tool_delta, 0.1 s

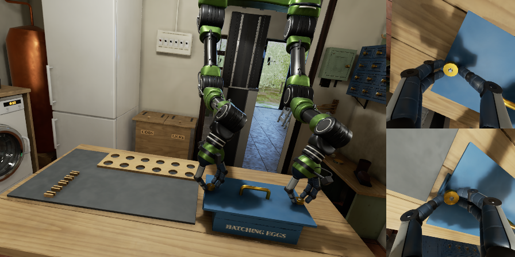R 105 398 622, 13 99 7, 86 -14 48, 25, tips 0 -21 145, 12 20 146, -12 21 146. L 401 397 592, 13 99 4, -96 14 -25, 26, tips 0 23 145, 12 -20 147, -12 -19 147. Base. Camera 501, 4 32 95, 99 -12 0

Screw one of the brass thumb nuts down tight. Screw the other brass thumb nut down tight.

R501499500500495534490t500508497i500495499m500494498 L499500501500505534480t500487496i500510497m500510497 B500500500
